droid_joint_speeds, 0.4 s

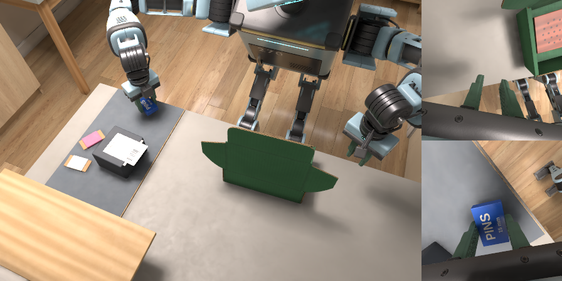R joints 148 70 -110 112 -82 89 -21, 466 -378 51, 0 0 -100, -88 48 0, 44. L joints 153 52 -100 99 110 -100 20, 507 294 164, -1 -1 -100, -45 -89 1, 28. Torso joints 295. Base. Camera 1071 152 941, -51 -25 -83, -38 92 -5

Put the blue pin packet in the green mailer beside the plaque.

[-0.03, -0.55, 0.19, -0.05, 0.19, 0.00, 0.21, 0.69, 0.00, 0.00, 0.00, 0.00, 0.00, 0.00, 0.00, 0.75, 0.000, 0.000, 0.000, 0.000]
